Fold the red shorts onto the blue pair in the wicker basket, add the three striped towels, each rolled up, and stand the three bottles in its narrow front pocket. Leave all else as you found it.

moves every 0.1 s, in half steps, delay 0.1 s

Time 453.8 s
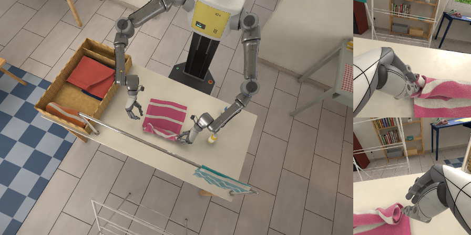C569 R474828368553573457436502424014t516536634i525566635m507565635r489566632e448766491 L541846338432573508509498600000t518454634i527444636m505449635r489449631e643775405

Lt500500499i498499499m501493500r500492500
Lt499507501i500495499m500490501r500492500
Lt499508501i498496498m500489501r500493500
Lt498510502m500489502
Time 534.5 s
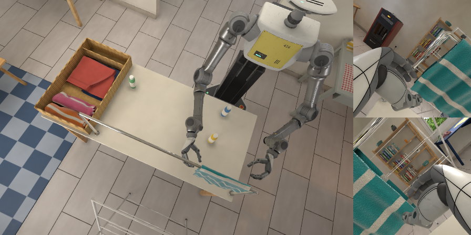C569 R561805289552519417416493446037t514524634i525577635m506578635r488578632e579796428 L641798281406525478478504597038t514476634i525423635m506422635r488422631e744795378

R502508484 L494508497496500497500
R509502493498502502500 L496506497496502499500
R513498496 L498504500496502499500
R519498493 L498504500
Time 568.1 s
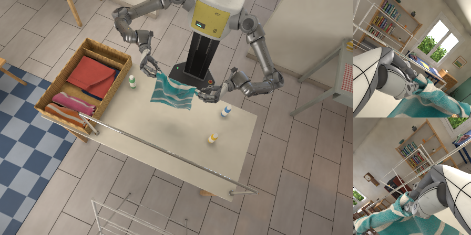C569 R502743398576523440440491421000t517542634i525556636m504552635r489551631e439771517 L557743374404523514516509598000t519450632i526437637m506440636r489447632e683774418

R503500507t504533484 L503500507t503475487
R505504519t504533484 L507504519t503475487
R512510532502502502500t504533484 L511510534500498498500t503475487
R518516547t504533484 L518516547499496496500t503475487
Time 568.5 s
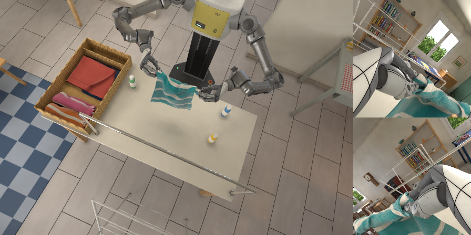C569 R503744401576523439439491421000t517542634i525556636m504552635r489551631e439772519 L558744378404523513515508598000t519450632i526437637m506440636r489447632e685775419

R521524553502500502500t504533484 L521522553499498496500t503475487
R519528551501500504500t504533484 L519528551501498496500t503475487
R518532545503502505500t504533484 L516532547t503475487
R514534540t504533484 L514536540498498498500t503475487
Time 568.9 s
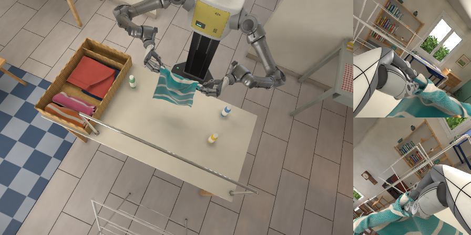C569 R507751412574526439438491422000t517542634i525556636m504552635r489551631e439776527 L562751388404526511513508599000t519450632i526437637m506440636r489447632e690779425

R515536536502500502500t504533484 L513538538499498496500t503475487
R513538534502502502500t504533484 L513540538t503475487
R511542534t504533484 L511542534500498498500t503475487
R512548532t504533484 L512548530t503475487
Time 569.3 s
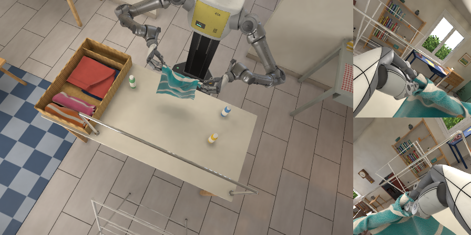C569 R510760419573528438437492422000t517542634i525556636m504552635r489551631e441782535 L565760396404528509512509599000t519450632i526437637m505440636r489447632e694785432

R508552525502500502500t504533484 L508552527500498498500t503475487
R506554517t504533484 L505554519501498496500t503475487
R503554508503500505500t504533484 L503554510t503475487
R500556502505500507500t504533484 L499556504499500492500t503475487
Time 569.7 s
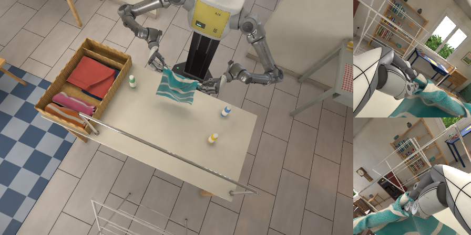C569 R511772423573530438438491422000t517542634i525556636m504552635r489551631e444787542 L566772400405530508511508599000t519450632i526437637m505440636r489447632e696791439

R497554495507500507500t504533484 L497554495499500490500t503475487
R492544487507500507500t504533484 L494546487499500490500t503475487
R489536476505500507500t504533484 L489536476499500490500t503475487
R485528464505498507500t504533484 L485530462499502492500t503475487
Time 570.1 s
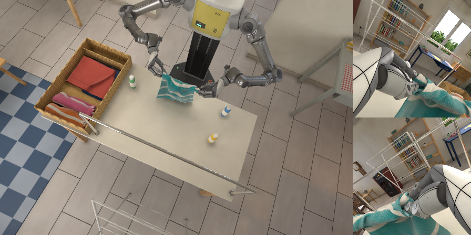C569 R509783420571536440438492422000t517542634i525555636m504552635r489551631e444788541 L565783397407537508511508599000t519450632i526437637m505440636r489447632e695792439

R480526453505498507500t504533484 L481526451499502492500t503475487
R479528450505498507500t504533484 L481528449499502492500t503475487
R478530454505500507500t504533484 L482528453499502492500t503475487
R482530459505500509500t504533484 L484530459499500490500t503475487
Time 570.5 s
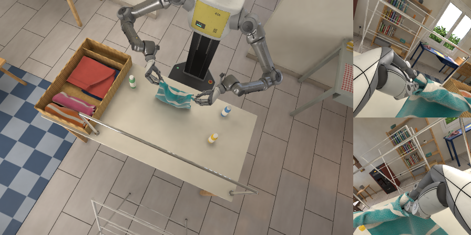C569 R505790409570542443440492421000t517542634i525555636m504552635r489551631e443785533 L560790385410542510514507599000t519450632i526437637m505440636r489447632e690789432

R485532464507500507500t504533484 L485532464499500490500t503475487
R485534464507500505500t504533484 L485534464499500492500t503475487
R485536464507500507500t504533484 L485536464501500492500t503475487
R485538465507500507500t504533484 L487538466501498490500t503475487
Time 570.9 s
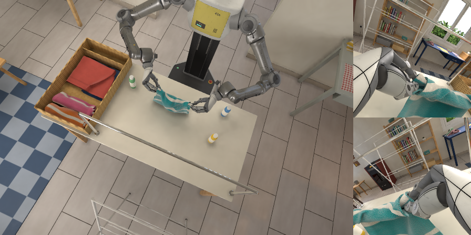C569 R501799400568548446441494420000t517542634i525555636m504552635r489551631e443783525 L556799377413548510515506599000t519450632i526437637m505440636r489447632e685787427

R486536470507502505500t504533484 L488536470501498490500t503475487
R489530478505502505500t504533484 L491528477501498492500t503475487
R494518487504502503500t504533484 L496518485t503475487
Rt504533484 Lt503475487
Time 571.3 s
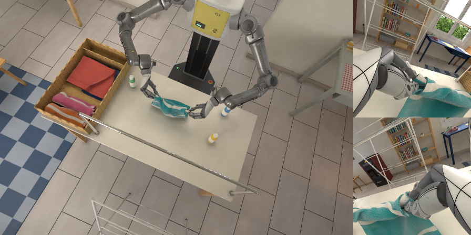C569 R499806394567552447440496420000t517542634i525555636m504553635r489551631e444783520 L554806371415553510514504599000t519450632i526437637m505440636r489447632e681787424

R500500502t504533484 Lt503475487
Rt504533484 Lt503475487
Rt504533484 Lt503475487
Rt504533484 Lt503475487
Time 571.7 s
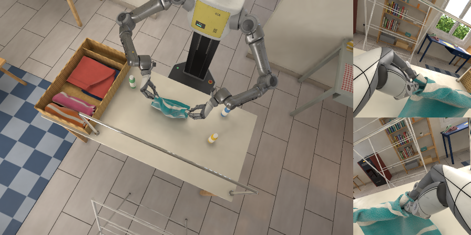C569 R499806394567553447440496420000t517542634i525555636m504553635r489551631e444784520 L554806371415553510514504599000t519450632i526437637m505440636r489447632e681787424

Rt504533484 Lt503475487
Rt504533484 Lt503475487
Rt504533484 Lt503475487
Rt504533484 Lt503475487
Rt504533484 Lt503475487e499486490
Rt504533484 L500498502t503475487e503460476
Rt504533484 Lt503475487e506444471
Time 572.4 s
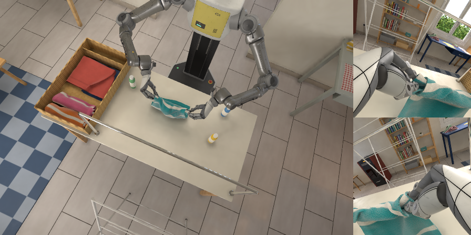C569 R499806394566553447440496420000t517542634i525555636m504553635r489551631e444784520 L554806371415552509514505599000t519450632i526437637m505440636r489447632e682784422

Rt504533484 Lt503475487e504440470
Rt504533484 L504498503t503475487e502446474
Rt504533484 Lt503475487e498468484
Rt504533484 Lt503475487
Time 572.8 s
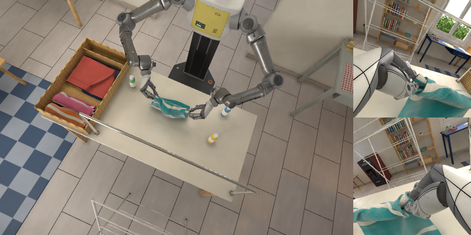C569 R499806394566553447440496420000t517542634i525555636m504553635r489551631e444784520 L554806371415552509514505599000t519450632i526437637m505440636r489447632e683774418

Rt504533484 Lt503475487
Rt504533484 Lt503475487
Rt504533484 Lt503475487
Rt504533484e493484491 Lt503475487
Rt504533484e482458485 Lt503475487
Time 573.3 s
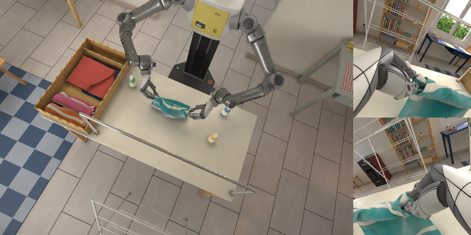C569 R499806394567553447440496420000t517542634i525555636m504553635r489551631e443782520 L554806371415553510514504599000t519450632i526437637m505440636r489447632e683774418

R502496502t504533484e477438480 Lt503475487
Rt504533484e479436479 Lt503475487
Rt504533484e483438477 Lt503475487
Rt504533484e488454482 L502498502t503475487
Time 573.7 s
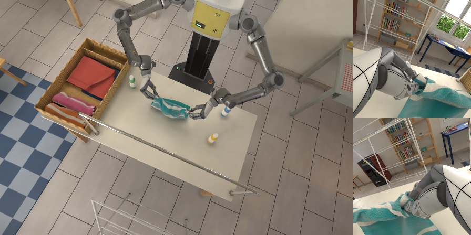C569 R499806394567552447440496420000t517542634i525555636m504553635r489551631e439770517 L554806371415553510514504599000t519450632i526437637m505440636r489447632e683774418

Rt504533484 Lt503475487
Rt504533484 Lt503475487
Rt504533484 Lt503475487
Rt504533484 Lt503475487
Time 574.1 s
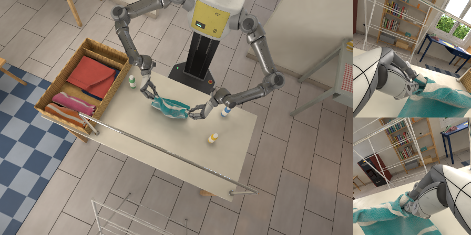C569 R499806394567553447440496420000t517542634i525555636m504553635r489551631e438767516 L554806371415553510514504599000t519450632i526437637m505440636r489447632e683774418

Rt504533484 Lt503475487
R498506498502500502500t504533484 L499504496500500498500t503475487
R495514489503500505500t504533484 L495512489501500496500t503475487
R491522479503500505500t504533484 L491522479501500494500t503475487
R488530472505500505500t504533484 L488532472499498492500t503475487
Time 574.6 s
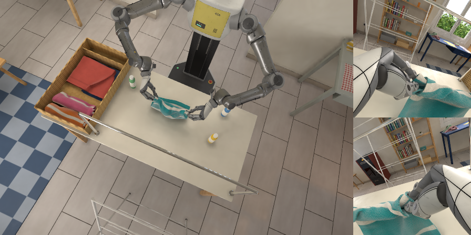C569 R498809391565555448440496420000t517542634i525555636m504553635r489551631e439767513 L553809368417555510514504599000t519450632i526437637m505440636r489447632e680773416

R486536470507502505500t504533484 L488536470499498490500t503475487
R486534470507502507500t504533484 L488534468501498490500t503475487
R488536470507502507500t504533484 L488534468501498492500t503475487
R486536470507502507500t504533484 L490536470499498492500t503475487
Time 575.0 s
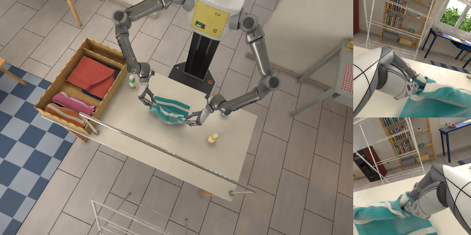C569 R494818384563560451439498420000t517542634i525555636m504553635r489551631e442766505 L550818361421560510513502599000t519450632i526437637m505441636r489447632e673773412

R486536470505502507500t504533484 L488536470499498492500t503475487
R486536470505502507500t504533484 L488536470501498490500t503475487
R486536470507502505500t504533484 L488536470501498490500t503475487
R486536472507502505500t504533484 L490536468499498492500t503475487
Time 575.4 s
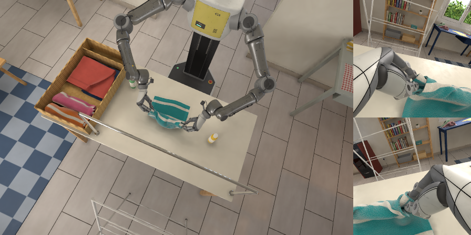C569 R492827377560565453439500421000t517542634i525555636m504553635r489551631e445765496 L547827354425565509513500599000t519450632i526437637m505441636r489447632e665772409

R488538472507504507500t504533484 L490536470499498492500t503475487
R488538472505504507500t504533484 L490536470501496492500t503475487
R486538472505502505500t504533484 L488538472501496492500t503475487
R486538472505502505500t504533484 L488538470501498492500t503475487
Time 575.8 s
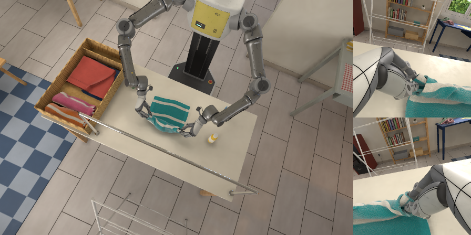C569 R489836370557569456438501422000t517542634i525555636m504553636r489551631e451765487 L544836347428569509511499599000t519450632i526437636m505441636r489447632e655772406

R488538472505504507500t504533484 L490538470501498492500t503475487
R490540474507504507500t504533484 L492536473499496492500t503475487
R493534481t504533484e548460430 L493530477499496494500t503475487
R490520484503502505500t504533484e550450430 L496522483t503475487
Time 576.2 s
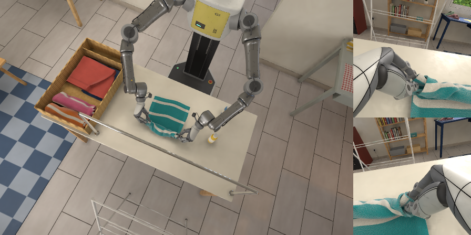C569 R487845363555572458437502423000t517542634i525555636m504553636r489551631e459761475 L541844340432572509510498599000t519450632i526437636m505441636r489447632e645772404

R491506493t504533484e537468455 L499510492498498498500t503475487
Rt504533484e519488479 L502502500t503475487
Rt504533484 Lt503475487
R501498508t504533484 Lt503475487
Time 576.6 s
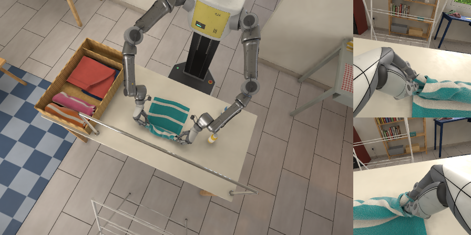C569 R485846361553573458436502423000t517542634i525555636m504553636r489551631e463757470 L540846339432573508510498600000t519450632i526437636m505441636r489447632e642773404

Rt504533484 Lt503475487
Rt504533484 Lt503475487
R505496507500500500500t504533484 Lt503475487
Rt504533484 Lt503475487
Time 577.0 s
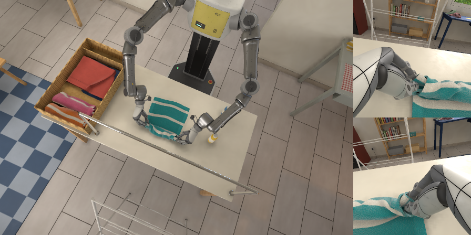C569 R485846361554573458436502423000t517542634i525555636m504553636r489551631e464756469 L540846338432573508509498600000t519450632i526437636m505441636r489447632e642773404

Rt504533484 Lt503475487
Rt504533484 Lt503475487
Rt504533484 Lt503475487
Rt503529487i496482492m501492495r500502500 Lt503475487
Rt501514494i499497498m502501497r500508500 Lt503475487
Rt499498499i500506499m501510500r500510500 Lt503475487
Rt499493500i501507499m502511500r500513501 Lt503475487
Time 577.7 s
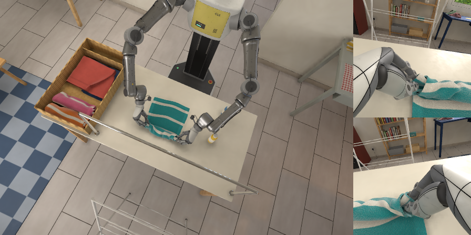C569 R485846361554573458436502423000t517543634i524558636m505557636r489556631e464755468 L541846338432573508509498600000t519450632i526437636m505441636r489447632e642773404

Rt498491501i500508499m501509500r500509500 Lt503475487
Rt499492501i501507500m501505500 Lt503475487
Ri501506500m500501500 Lt503475487
Rt499496500 Lt503475487
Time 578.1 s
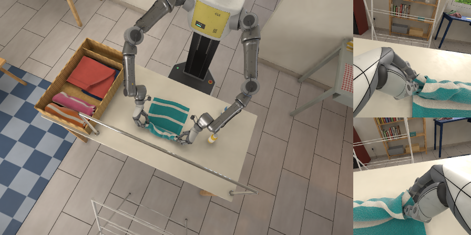C569 R485846361553573458436502423015t516535634i525566635m506567635r489566631e464755469 L541846338432573508509498600000t519450632i526437636m505441636r489447632e642773404

Lt503475487
Rt500501500i500502500r500499500 Lt503475487
Rt501507499i499498500m500498499r500496500 Lt503475487
Rt501513497i499495499m500497499 Lt503475487
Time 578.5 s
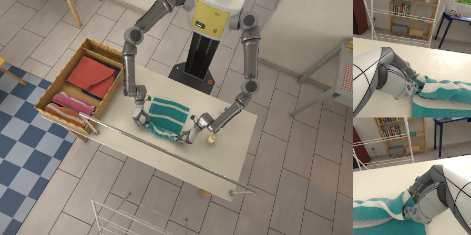C569 R485846361554573458436502423014t516536634i525567635m506566635r489565631e464755469 L541846338432573508509498600000t519450632i526437636m505441636r489447632e642773404

Rt501516495i499492498m500496498 Lt503475487
Rt501511497m500497499r500498500 Lt503475487
Rt499503500i500498500 Lt503475487
Rt499499500i500499500m500500501 Lt503475487
Rt499498500i500499500r500498500 Lt503475487
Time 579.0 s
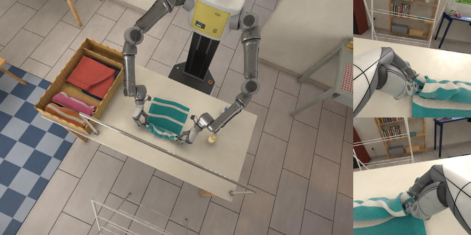C569 R485846361554573458436502423001t518545632i524563634m506563635r489562631e464755469 L541846338432573508509498600000t519450632i526437636m505441636r489447632e642773404

Rt499497501r500498500 Lt503475487
Rt499496501i500501500 Lt503475487
R503498508t499496502i500502501 Lt503475487
R499498510 Lt503475487
R496498512t499498501 Lt503475487
